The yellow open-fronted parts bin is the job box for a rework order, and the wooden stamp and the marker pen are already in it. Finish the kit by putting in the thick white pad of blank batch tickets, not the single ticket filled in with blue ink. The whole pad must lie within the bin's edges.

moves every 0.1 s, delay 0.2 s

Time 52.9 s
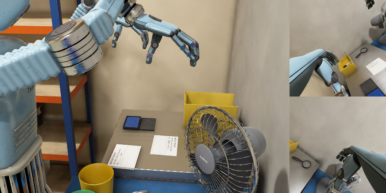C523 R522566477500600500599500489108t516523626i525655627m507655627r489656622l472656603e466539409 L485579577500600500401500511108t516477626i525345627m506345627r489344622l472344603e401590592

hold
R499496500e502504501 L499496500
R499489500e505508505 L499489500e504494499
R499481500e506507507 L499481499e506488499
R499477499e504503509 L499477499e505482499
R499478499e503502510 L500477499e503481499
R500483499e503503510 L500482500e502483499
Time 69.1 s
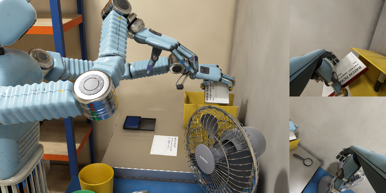C523 R522576477500600500599500489108t516523626i525655627m507655627r489656622l472656603e474570417 L584629575522576561403510522100t516469626i526353627m507353627r490435557l478437551e464606560

L499531500498500500500
L499527501497500500500
L500523500496500500500
L500520501495500501500
L500516500494500501500
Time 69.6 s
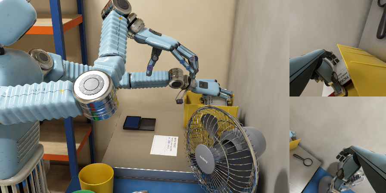C523 R522576477500600500599500489108t516523626i525655627m507655627r489656622l472656603e474570417 L584646575521578559403511521100t516469626i526353627m507353627r490435557l478437551e463612557

L499513501494500501500
L499510501495500501500
L500506500496500500500
L500502499
hold
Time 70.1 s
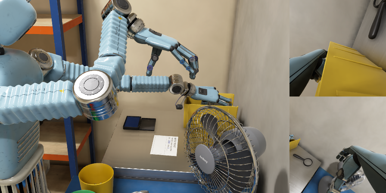C523 R522576477500600500599500489108t516523626i525655627m507655627r489656622l472656603e474570417 L584656576520584551403511519100t516469626i526353627m507353627r490435557l478437551e464613554

hold
L500500500i500503501m500502500
Lt500499500i500501500m500501500
Lt500501500i500499500m500499500
Lt500503500i500497500m500497500
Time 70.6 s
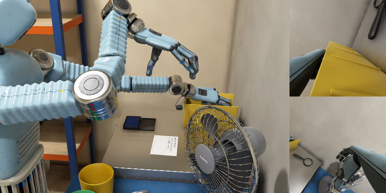C523 R522576477500600500599500489108t516523626i525655627m507655627r489656622l472656603e474570417 L584657576520585549403512519100t516469626i526353627m507352627r490435557l478437551e465613554

Lt500505500i500495500m500495500
Lt500507500i500493500m500493500r500501506l501502504
Li500496500m500495500r500501505l502504506
Lm500498500r500501509l501501504
Ll502502504
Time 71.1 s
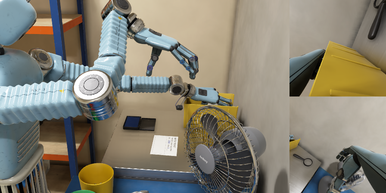C523 R522576477500600500599500489108t516523626i525655627m507655627r489656622l472656603e474570417 L584657575520585549403512519108t516474626i526346627m507346627r490436559l478438552e465613554

L499499500r500499505l502501504
Lr500500503
Lr500500503l501500502
L500497499l500499502
L499489499r500500502
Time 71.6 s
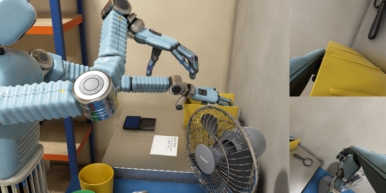C523 R522576477500600500599500489108t516523626i525655627m507655627r489656622l472656603e474570417 L584657576520585549403512519108t516476626i526345627m507344627r491437569l480441560e465613554

L499479498499500501500
L497467498498500501500l501499501
L496457497497500501500
L492454496495500502500
L488454495493501503500
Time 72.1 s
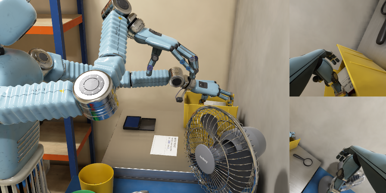C523 R522576477500600500599500489108t516523626i525655627m507655627r489656622l472656603e474570417 L583645575519586548403511519108t516476626i526345627m507344627r491437572l479440562e464611557

L482458494492501504500
L478464493491501504500
L477472493491501504500
L478479494491501504500
L480486495492500504500
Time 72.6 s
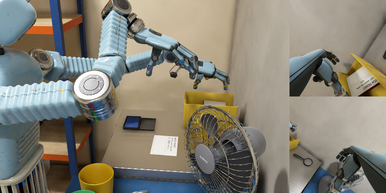C523 R522576477500600500599500489108t516523626i525655627m507655627r489656622l472656603e474570417 L574623571515592535402509519108t516476626i526345627m507344627r491437572l479439563e460603566

L484491496494500503500
L491496497
hold
hold
hold
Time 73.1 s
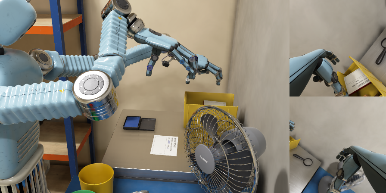C523 R522576477500600500599500489108t516523626i525655627m507655627r489656622l472656603e474570417 L566618568511596526402506519108t516476626i526345627m507344627r491437572l479439563e455601571

hold
hold
hold
hold
hold
